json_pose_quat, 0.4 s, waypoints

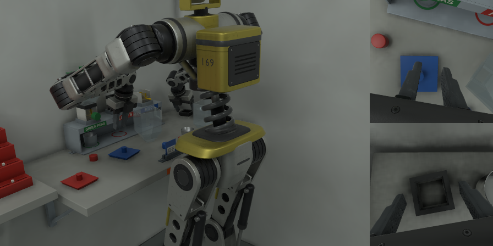R 581 -429 27, 16 -47 -87, -94 -33 0, 82. L 435 59 113, 29 3 -96, 10 -100 0, 30. Base. Camera -812 870 610, 70 -64 -32, -69 -72 -4
{"right": {"position": [0.581, -0.429, 0.027], "rotation": [0.149, 0.789, -0.558, 0.209], "gripper": 0.082}, "left": {"position": [0.435, 0.059, 0.113], "rotation": [0.007, -0.988, -0.049, -0.146], "gripper": 0.030}, "base": [0.000, 0.000, 0.000]}

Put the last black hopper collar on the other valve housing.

{"right": {"position": [0.582, -0.431, 0.023], "rotation": [0.149, 0.792, -0.555, 0.208]}}
